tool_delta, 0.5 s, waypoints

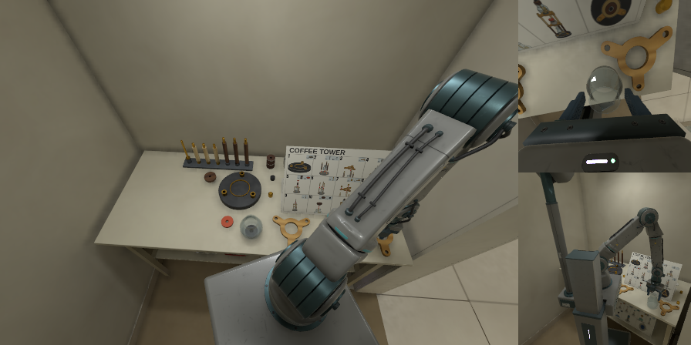R 408 765 317, 0 100 0, 98 -1 -19, 73. Base. Head -19 52. Camera 861, 0 79 62, 100 0 0

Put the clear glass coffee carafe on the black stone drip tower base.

R501498488500500500468 B500500500
